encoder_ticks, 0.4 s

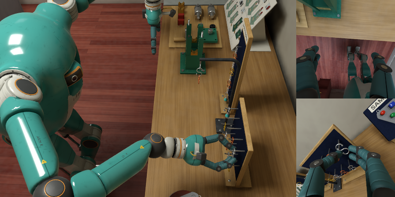R joints 73 79 -64 109 -2 -43 -132, 684 -296 176, 96 7 -26, -12 -75 -65, 14, tips 0 -16 145, 12 15 147, -12 15 147. L joints 103 74 -57 117 -76 100 -21, 434 200 229, 0 0 -100, 0 -100 0, 126, tips 0 75 145, 12 -74 147, -12 -74 147. Torso joints 412. Base. Camera 514 -759 940, -9 66 -74, 100 7 -6
2878,2944,1321,3291,2020,1557,545,14,0,-16,145,12,15,147,-12,15,147,3221,2891,1394,3380,1180,3183,1808,126,0,75,145,12,-74,147,-12,-74,147,412,0,0,2048

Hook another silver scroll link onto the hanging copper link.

2854,2989,1331,3372,2011,1522,563,13,0,-15,145,12,14,147,-12,15,147,3221,2891,1394,3380,1180,3183,1808,126,0,75,145,12,-74,147,-12,-74,147,412,0,0,2048
